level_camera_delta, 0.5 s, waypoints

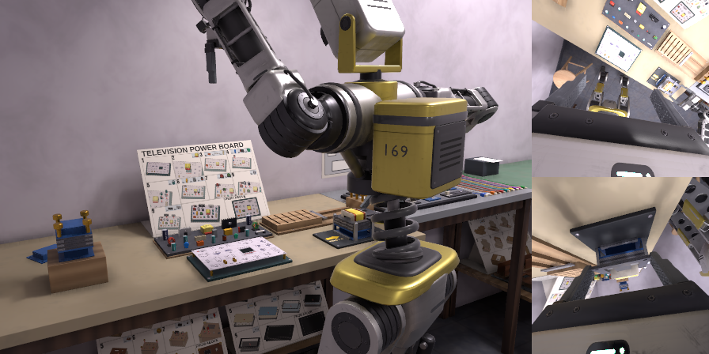R 339 417 1361, -67 66 -34, 46 0 -89, 96. L -89 -3 1164, 0 100 0, 70 0 72, 110. Base. Camera 489, 0 22 98, 100 2 0

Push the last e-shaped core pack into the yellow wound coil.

R488499494500500499490 L499500499 B500500500
